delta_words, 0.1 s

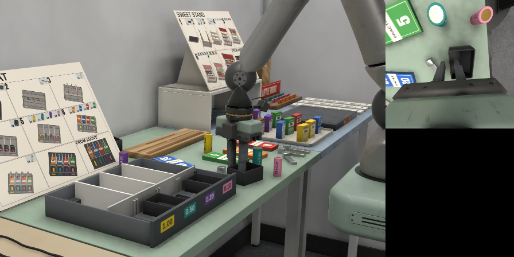R 119 383 1272, 0 100 0, 71 0 -70, 22. Base. Camera 415, 0 22 97, 100 -2 0

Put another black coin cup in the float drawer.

R right 0 close 22
